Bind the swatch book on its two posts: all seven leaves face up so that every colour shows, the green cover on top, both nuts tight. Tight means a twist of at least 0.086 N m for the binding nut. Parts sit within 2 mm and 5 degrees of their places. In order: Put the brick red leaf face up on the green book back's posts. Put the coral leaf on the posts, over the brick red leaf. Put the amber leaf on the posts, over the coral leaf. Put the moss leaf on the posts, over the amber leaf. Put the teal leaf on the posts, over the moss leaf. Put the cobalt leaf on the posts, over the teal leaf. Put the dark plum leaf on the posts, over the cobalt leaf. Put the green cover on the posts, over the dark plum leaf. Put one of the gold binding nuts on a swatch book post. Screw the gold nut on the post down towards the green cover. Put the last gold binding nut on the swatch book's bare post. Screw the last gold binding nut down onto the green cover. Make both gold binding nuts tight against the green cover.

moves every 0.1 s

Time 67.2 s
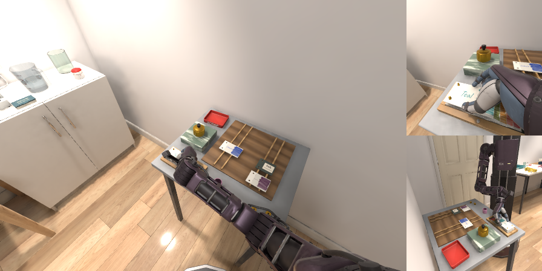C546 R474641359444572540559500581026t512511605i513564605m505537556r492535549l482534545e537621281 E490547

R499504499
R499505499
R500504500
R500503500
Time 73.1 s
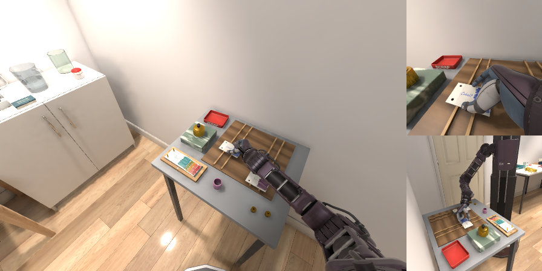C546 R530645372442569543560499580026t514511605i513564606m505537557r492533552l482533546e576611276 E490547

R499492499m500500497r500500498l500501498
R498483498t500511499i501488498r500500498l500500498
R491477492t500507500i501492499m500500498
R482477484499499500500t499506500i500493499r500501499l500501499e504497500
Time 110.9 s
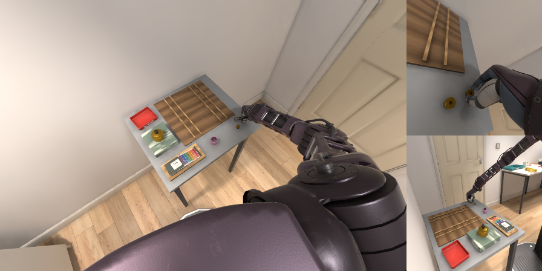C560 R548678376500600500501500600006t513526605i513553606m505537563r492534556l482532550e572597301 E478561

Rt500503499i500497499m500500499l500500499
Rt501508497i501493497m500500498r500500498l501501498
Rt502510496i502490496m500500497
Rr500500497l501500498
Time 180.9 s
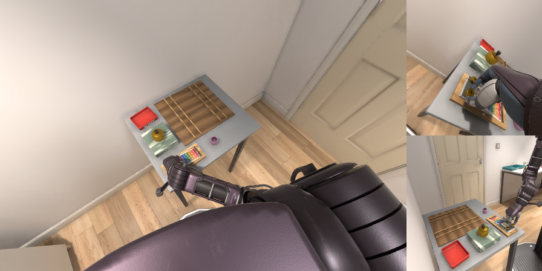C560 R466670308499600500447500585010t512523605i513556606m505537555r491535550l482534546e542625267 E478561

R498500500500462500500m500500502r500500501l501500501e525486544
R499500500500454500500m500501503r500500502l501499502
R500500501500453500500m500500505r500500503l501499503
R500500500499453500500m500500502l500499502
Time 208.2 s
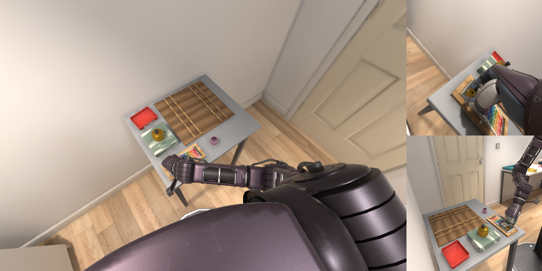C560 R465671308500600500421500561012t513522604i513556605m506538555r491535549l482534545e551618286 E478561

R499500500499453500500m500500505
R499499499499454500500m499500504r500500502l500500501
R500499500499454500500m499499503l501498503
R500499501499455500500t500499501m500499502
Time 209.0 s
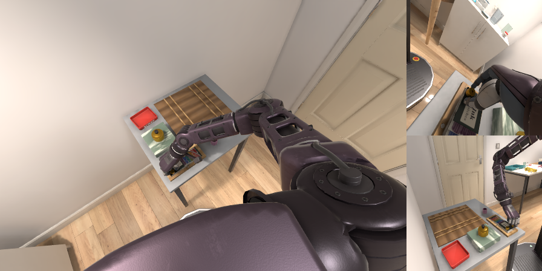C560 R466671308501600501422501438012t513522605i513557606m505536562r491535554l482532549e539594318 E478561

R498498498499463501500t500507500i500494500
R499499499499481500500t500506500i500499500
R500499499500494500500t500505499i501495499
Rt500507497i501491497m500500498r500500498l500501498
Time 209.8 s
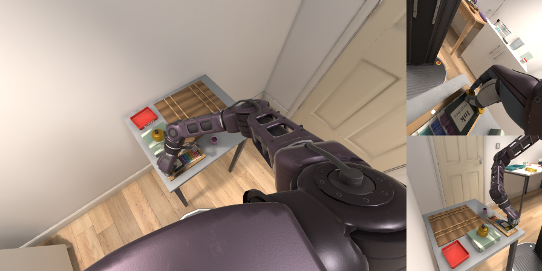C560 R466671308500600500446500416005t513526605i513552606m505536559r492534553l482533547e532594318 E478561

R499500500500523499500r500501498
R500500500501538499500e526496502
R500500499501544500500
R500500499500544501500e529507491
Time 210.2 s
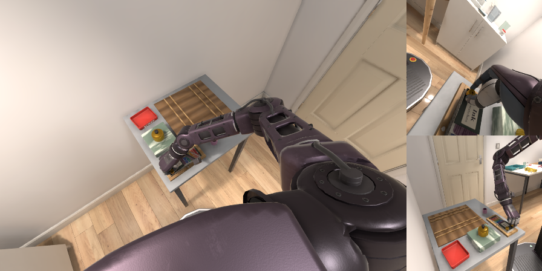C560 R466671308501600500411501455005t513527604i513552606m505536558r492535551l482533546e540593319 E478561

R499500499500543501500
R499500499500543500500t501507499i501492498m500500499l500501499
R499500499500544500500i501491498r500500499
R500500500501545500500t502508498i501491497m500501498
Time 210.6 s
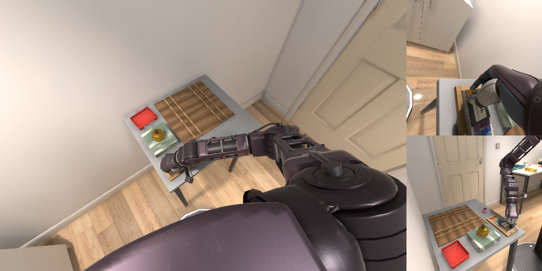C560 R465671308500600499402500518004t512527605i514552606m505536557r492535551l482534546e551605306 E478561

R500500501501547500500r500501498l500500499
R500501501501547500500
R500501500501547499500m500500499
R501501500501545499500t500506498i500493498
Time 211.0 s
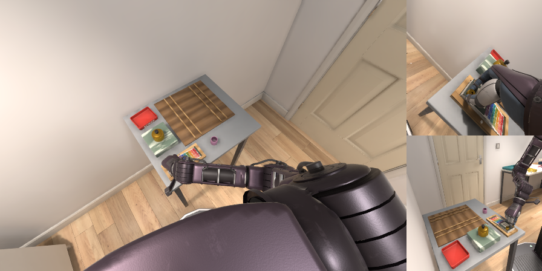C560 R465671308500600499435500576004t514527605i513552606m505537556r492535549l482534545e549619284 E478561

R501500500501529499500t500502499i500497499
R500500500501512499500t499499500i500501500m500500501
Rt499497500i500503500r500500501
R501500500500499500500t499495500i500505500
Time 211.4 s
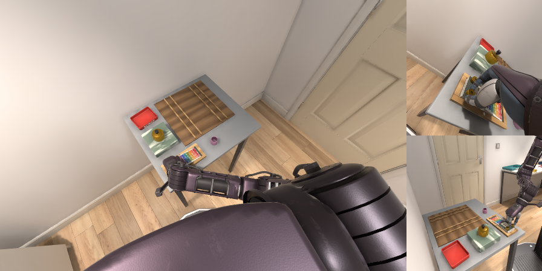C560 R466671308500600500451500587007t514526605i513554606m505537556r492535549l482534545e545623276 E478561

R500500500500482500500t499494500i500505500m500500502r500499502l500500501
R498500500500463500500t499496500r500498503l500499503e521483538
R499500500500455500500i499501500m500500502r500499504
R499500500499453500500m500499504r500499504l500499503
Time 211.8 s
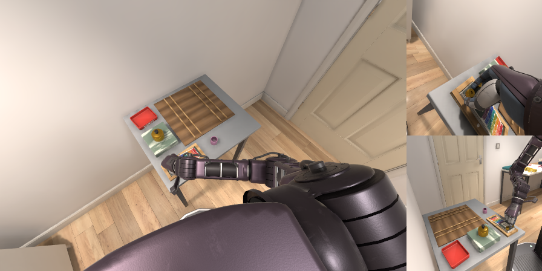C560 R466671308500600501414500551014t513521605i513559606m505537558r492534553l482533547e551617288 E478561

R499500499499453500500m500500502r500500502
R499500499499453500500m500500502r500500502
R499500499499455500500t500501500m500500502l501500501
R500499501499457500500m500500502l501500501
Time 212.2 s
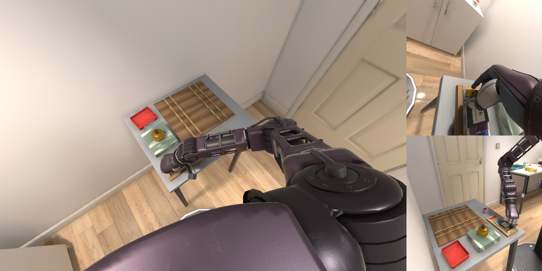C560 R465671307501600500401501486014t513521605i512558606m505537561r492534555l482533549e550602309 E478561

R500499502499459500500
R500499502500460500500
R499498500500458500500t500505500i501493500
R498498498499457500500
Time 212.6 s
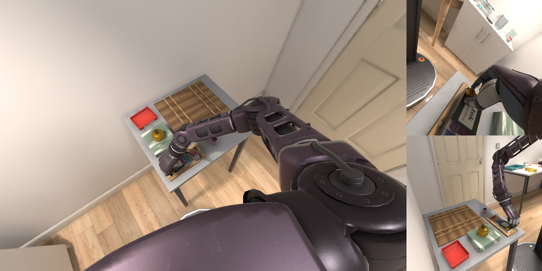C560 R466671308501600501427501432010t513523605i513556606m505537562r492534556l482533550e538593319 E478561

R498498499499463501500t500505500i501493500
R499499499499480501500t500505500i501492500
Rt500501499i500496499
Rt500506498i501492497m500500499r500500499
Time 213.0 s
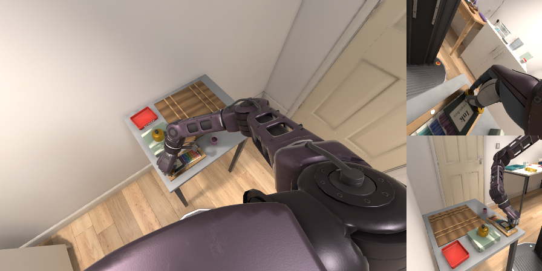C560 R466671308499600499447499415006t513525605i513552607m505537562r492534556l482533550e531593319 E478561

Rt500507497i501492496m500500497r500500497l500500498
Rt500509498i501491497
R499500499500502499500t500508498m500500497
R500500499501517499500m500500497r500500498l501500498e512497502
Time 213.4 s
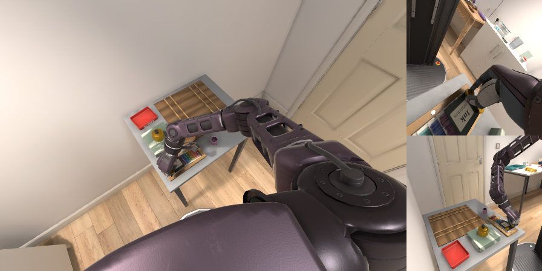C560 R466671308500600500443500418005t513526604i513551606m505537559r492534553l482533548e531594319 E478561

R500500500501535500500r500500498
R501500500501542500500
R501500499500541500500t502507498m500500498r500500498l500501499e525500498
R500500499499540500500e527513487
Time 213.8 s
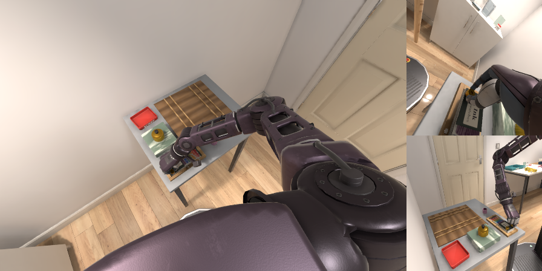C560 R466671308501600500407501463005t512527604i513552606m506537556r492534551l483533546e542592319 E478561

R499500498500540501500
R499500498501541501500
R500500499501544500500m500500499r500501499l500501499
R500500500501546500500
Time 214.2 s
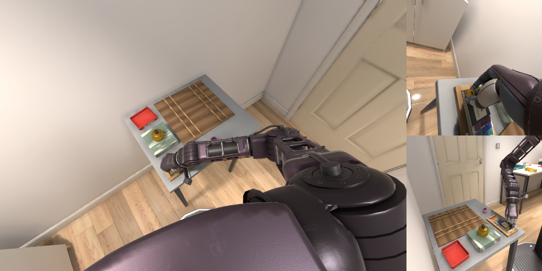C560 R465671308500600499403500524005t512526604i513551606m506537555r492534550l482534545e552606304 E478561

R500500500501547500500
R500500500501547500500
R500500500501547499500
R500500499501541499500t502505499i501495499e479520461
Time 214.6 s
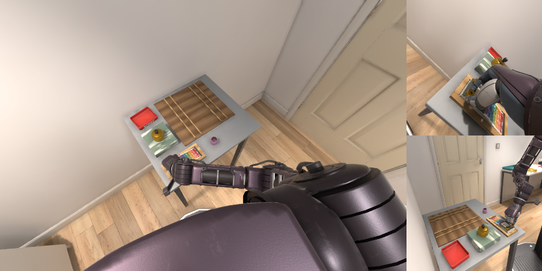C560 R465671308500600499439500579005t512526604i513551606m506537555r492535549l482534545e548620283 E478561

R500500499501524499500t500501500i500499500
Rt500498500i500502500
Rt500496500i500503500
R500501499500500500500t500494500i500506499m500500501r500500501l500500501
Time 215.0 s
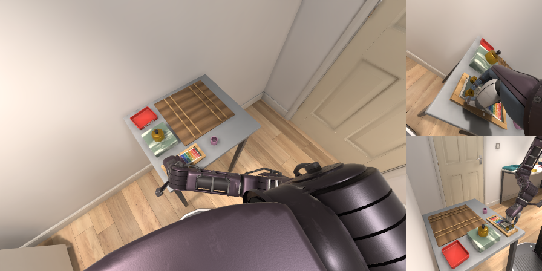C560 R466671308500600500450500587009t512524604i513554606m506537555r492535549l482534545e545622278 E478561

R500500499t500496500m500499504r500500503l500499503
Rt500498500
R499498500i500501500m500500505r500500503l500499503
R499493500t501500500m500500504l500499502
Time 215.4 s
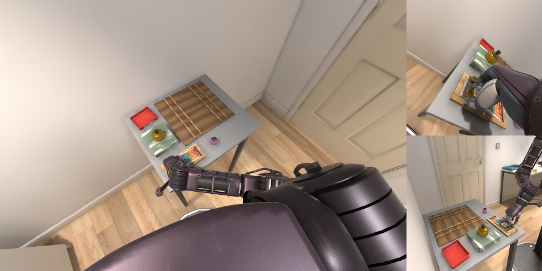C560 R466670308500600500450500587014t512521604i513558605m506536560r492535553l482533548e545622278 E478561

R499488500m500500502r500500502l500499502
R499488500m500500502l500500501
R499491500l500500501
Rr500499501
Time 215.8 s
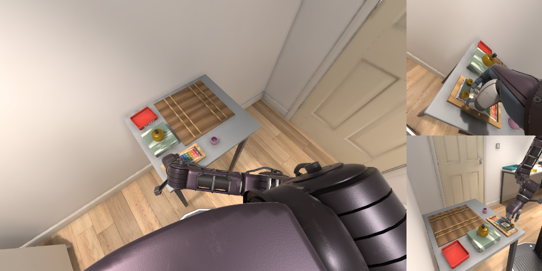C560 R466666308500600500450500587014t513521604i513558605m506536562r492534554l482533549e545622279 E478561

hold
R499499499
hold
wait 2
Rt500495501i500507501m499501506
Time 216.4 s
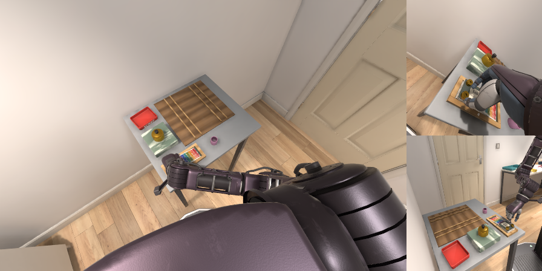C560 R466665308500600500450500587014t513521604i513558605m506536562r492534555l482533550e545622279 E478561

Rt500484502i500518502m498507524
Rt500474500i503525500m497531540
Rt500474498i506523498m499547536
Rt500482497i505514497m501546520
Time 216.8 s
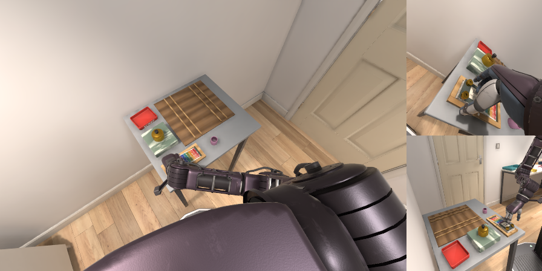C560 R466665308500600500450500587049t513503606i514579607m503550594r492534555l482533550e545622279 E478561

Ri505508498m503526504
Rm502513500
hold
R500501500500499500500t500509501i500490501m500490500
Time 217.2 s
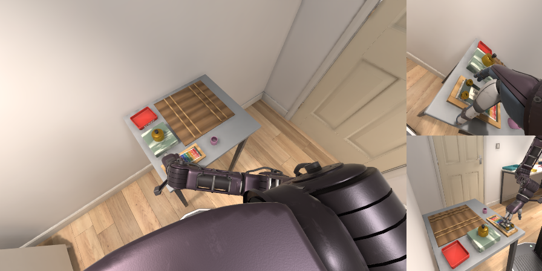C560 R466665308500600500450500587081t513490603i520589604m505588605r492534555l482533550e545622279 E478561

R501501502500496500500t500511501i500488501m500489500
R501501503500490500500t500515501i500488501m500489500
R501501504500480500500t500512500i500490500m500489500
R501501504500469500500t500503500i500499500m500498500
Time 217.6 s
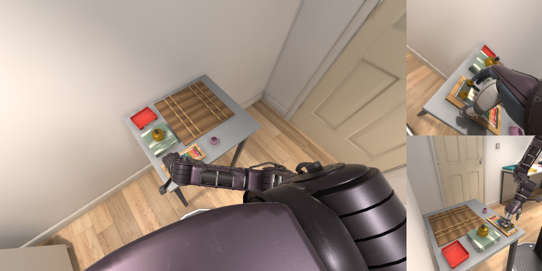C560 R466666309500600500437500578059t513504605i520575606m505576606r492534555l482533550e549619283 E478561

R502501504500460500500t500502500i500500499m500498500
R502500504500454500500t500503500i500497500m500497500e515466550
R502500503499451500500i500496500
R502501504499452500500t500501500i500499500m500499500
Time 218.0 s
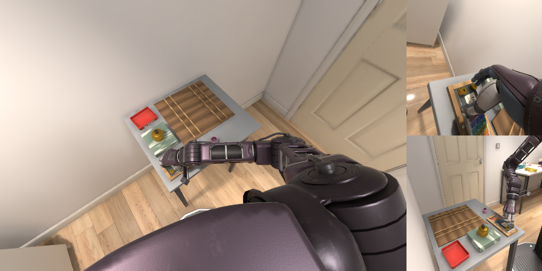C560 R467666310500600500403500523051t513508605i520572606m505571606r492534555l482533550e554607302 E478561

R502501504499455500500t500506500i500497500m500497499r500500499l501500499
R502500505500458500500t500501500i500500499m500499500r499500500l501500500
R502500505500459500500t500506500i500497500m500496500r500500499l500500499e476476524
R501499504500458500500t500498500i500499500m501500500r500500501l500500501e475491512
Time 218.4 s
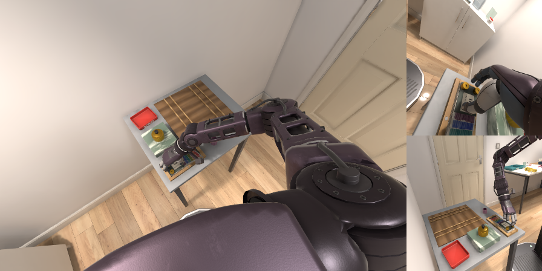C560 R468667312500600501405500467047t513511605i520570605m505570605r492533555l482533549e547592318 E478561

R501499502499459500500m500501500
R501499502499463500500
R501500503500472500500
R501500503500483500500
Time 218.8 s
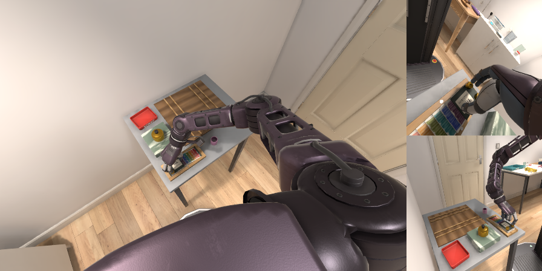C560 R469667314500600500441500419048t513509605i520569605m505570605r492534556l482533550e537592320 E478561

R501500502500492500500
hold
hold
R500504498
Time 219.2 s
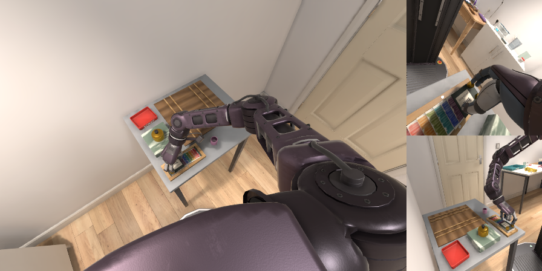C560 R470667315500600500447499415048t513509605i520569605m505570605r492534556l482533550e535592320 E478561

R500507498501499499500
R500509498
R500510499500500500500
R500512500i500501500
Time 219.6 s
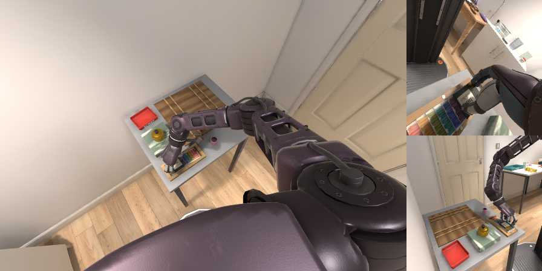C560 R469669315499600499447499415047t513509605i520568605m505569605r492534556l482533550e534593319 E478561

R501514500501503499500m500501501
R503514498502514498500i500502501
R506514496502527498500e526502497
R508514495502534498500m500503502e530500497
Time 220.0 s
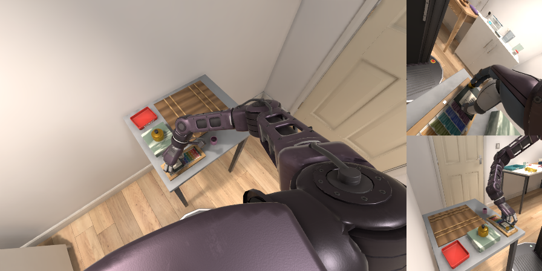C560 R470669314499600499436498423046t513509605i520567604m506568604r492534556l482533550e539594319 E478561

R508514494502535497500
R506514493502535497500i499504501m499504502
R505514491501535497500i499504501
R504514490501535497500i499505502
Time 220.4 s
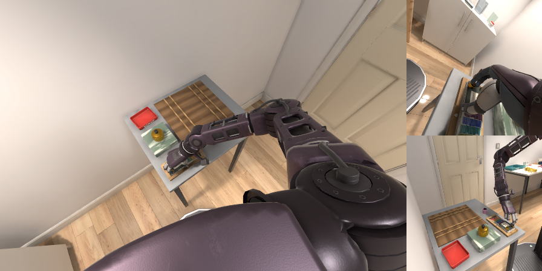C560 R471669312498600499406498465046t513509605i520567605m505568604r492534556l482533550e551593317 E478561

R502514490501534496500m500505503
R502514491500535496500i500507502m500506503
R501514491500535496500i500508501m500507503
R499515491500535496500i501509500m501508502
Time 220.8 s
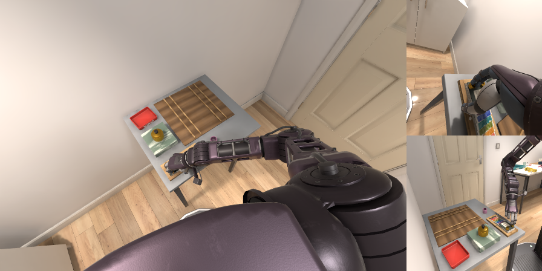C560 R471669307496600500402496521046t513509605i519567606m505568605r492534556l482533550e559606301 E478561

R498515491499536495500i501509500
R497514492498536495500i501510500m501508502
R495514493498535496500m501508502
R494514493498535496500i501510500
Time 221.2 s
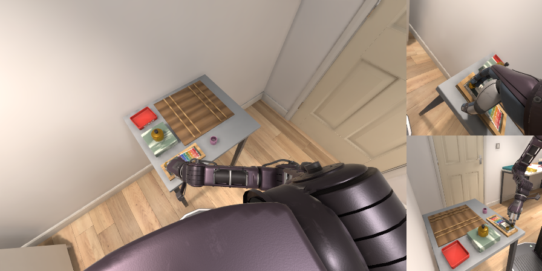C560 R470669304497600502426497567047t513509605i520568605m505569605r492534556l482533550e555619282 E478561

R494514494498533496500m501508502
R496514497497520496500i501510500
R499514500497508497500
R500514501
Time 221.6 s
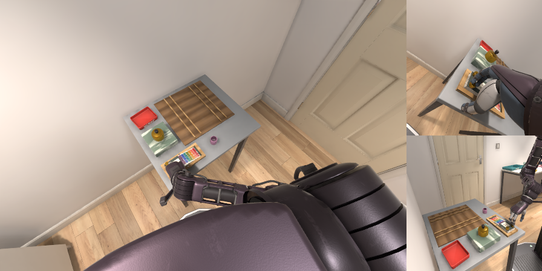C560 R469669303498600503449496586048t513509605i519569605m505570605r492534556l482533550e548624271 E478561

hold
R500513501i501510500
R500507501
R500501501
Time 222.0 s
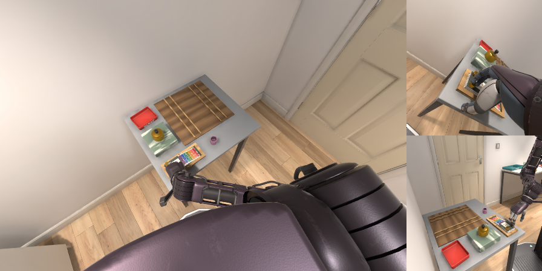C560 R469669302498600503450497587050t513509605i520572606m505571605r492534556l482533550e548624270 E478561

R499497502
R499494501i500495500m500506502
R499494500i499492500m500503501
Ri499492500m499496499
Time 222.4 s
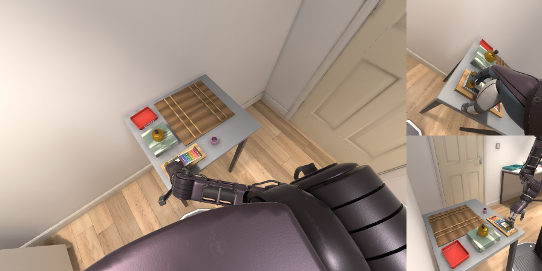C560 R470667302500600500450500587054t513509605i520574606m506576607r492534556l482533550e549623270 E478561

Rm499494499
Rm500495498
Rm500497499
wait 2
R499501501
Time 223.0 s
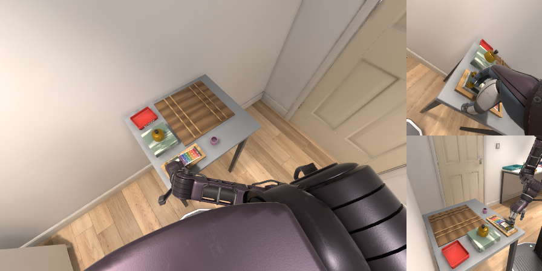C560 R469667302500600500450500587049t513509605i520570605m505570605r492534556l482533550e549623270 E478561

hold
hold
hold
R504500504500477500500e520488528
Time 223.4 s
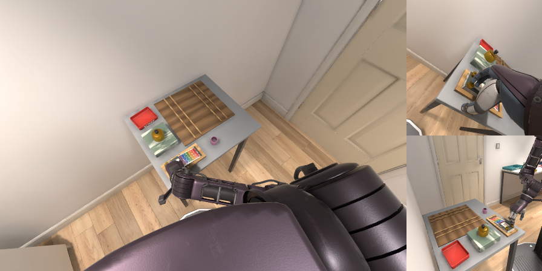C560 R469667302500600500447500585049t513509605i520570605m505570605r492534556l482533550e549623270 E478561

R507501508500454500500e534474555
R509501511499445500500
R507500512499444500500
R504499513499447500500
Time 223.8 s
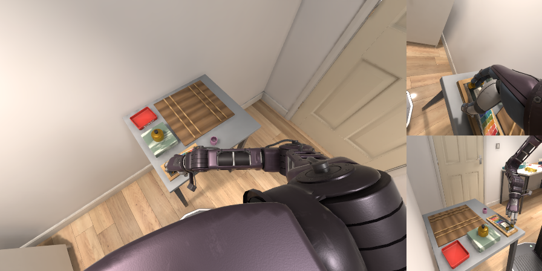C560 R472667305501600500405500530049t513509605i520570605m505570605r492534556l482533550e559610295 E478561

R501499513499452500500
R499500513499455500500
R498500513500455500500
R495499513500454500500
